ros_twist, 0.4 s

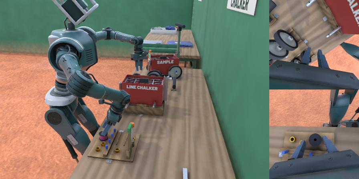R 230 -306 806, -48 -3 -88, -7 100 1, 60. L 422 325 942, 5 -9 -100, -87 -50 0, 24. Base. Camera 388 -1329 1459, 0 92 -38, 100 0 0

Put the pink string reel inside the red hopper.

right_twist: {linear: {x: -0.006, y: 0.001, z: -0.021}, angular: {x: 0.00, y: 0.03, z: 0.02}}
right_gripper: {position: 0.060}
left_twist: {linear: {x: 0.000, y: 0.000, z: 0.000}, angular: {x: 0.00, y: 0.00, z: 0.00}}
left_gripper: {position: 0.024}
cmd_vel: {linear: {x: 0.000, y: 0.000}, angular: {z: 0.000}}
